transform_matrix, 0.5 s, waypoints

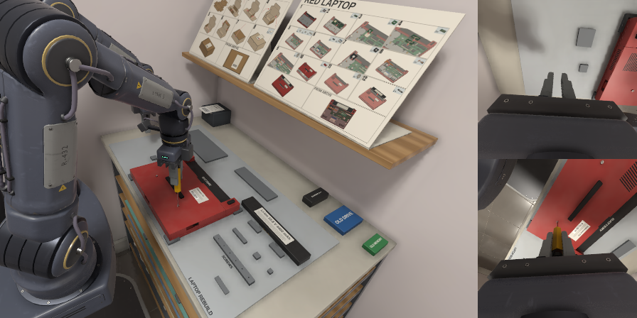R 366 -81 150, 0 0 -100, 75 66 0, 16. L 420 322 103, 0 0 -100, 0 -100 0, 15. Base. Camera 134 -632 620, 53 64 -55, 81 -58 10
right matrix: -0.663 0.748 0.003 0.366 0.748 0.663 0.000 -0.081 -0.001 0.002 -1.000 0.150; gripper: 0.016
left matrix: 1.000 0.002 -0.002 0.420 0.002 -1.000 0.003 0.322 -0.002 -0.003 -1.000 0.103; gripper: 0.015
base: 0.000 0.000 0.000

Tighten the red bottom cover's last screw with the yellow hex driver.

right matrix: 0.445 0.895 0.003 0.368 0.895 -0.445 0.001 -0.081 0.003 0.003 -1.000 0.148; gripper: 0.000
left matrix: 1.000 0.002 -0.001 0.420 0.002 -1.000 0.003 0.322 -0.001 -0.003 -1.000 0.103
